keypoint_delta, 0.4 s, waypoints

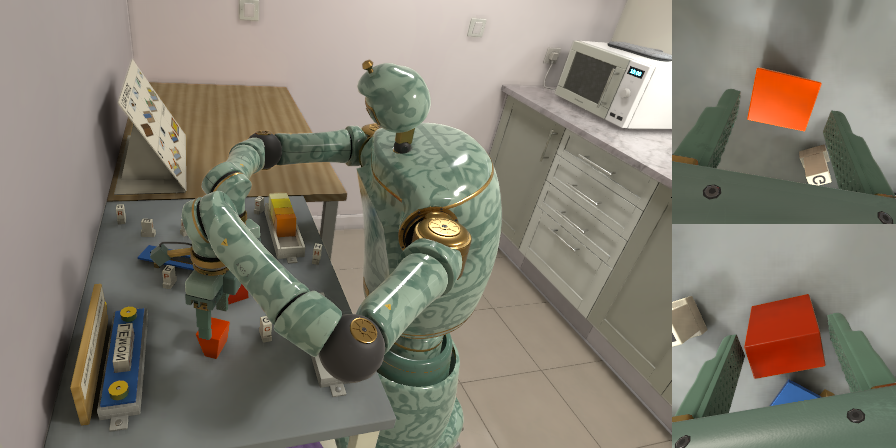R -142 647 778, 8 99 -13, -83 0 -56, 64. L -149 614 629, -1 100 1, 20 -1 98, 64. Base. Camera 689, 6 53 85, 99 -11 0

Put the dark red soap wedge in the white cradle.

R500499500484500488515500510 L500500500 B500500500
